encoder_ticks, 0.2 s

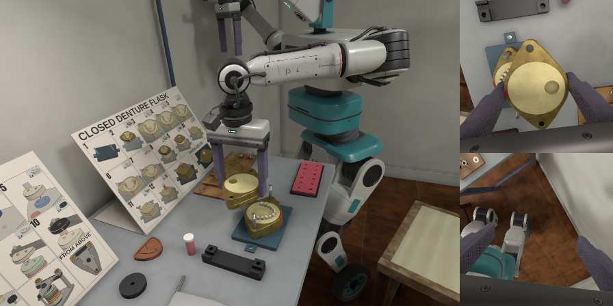R joints 158 48 -114 106 -40 106 -124, 310 -230 335, 0 0 -100, 0 -100 0, 128. L joints 113 42 -116 69 109 -87 63, 563 339 114, 1 0 -100, 65 -76 1, 92. Torso joints 318. Base. Camera 786 852 497, -32 -83 -46, -91 41 -9
3842,2592,754,3256,1587,3259,639,128,3337,2527,730,2831,3291,1060,2765,92,318,0,0,2048

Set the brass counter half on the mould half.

3842,2593,753,3257,1586,3259,639,128,3363,2601,718,2921,3275,1056,2776,82,319,0,0,2048
